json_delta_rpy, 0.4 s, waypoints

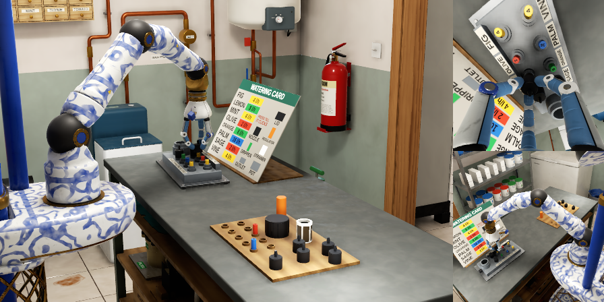R 527 285 97, 0 0 -100, -44 90 1, 22, tips 0 -17 146, 18 10 146, -17 10 146. Base. Camera -233 -1672 620, 39 89 -25, 91 -41 -2

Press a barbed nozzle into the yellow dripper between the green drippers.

{"arm": {"position": {"x": 0.0, "y": 0.6, "z": -16.1}, "grip": 0.05, "thumb": {"thumb_x": 0.0, "thumb_y": 15.1, "thumb_z": -7.9}, "index": {"index_x": -21.9, "index_y": -11.3, "index_z": -12.1}, "middle": {"middle_x": 22.5, "middle_y": -11.2, "middle_z": -13.7}}, "base": {"forward": 0.1, "left": 0.0, "turn_left": 0.0}}
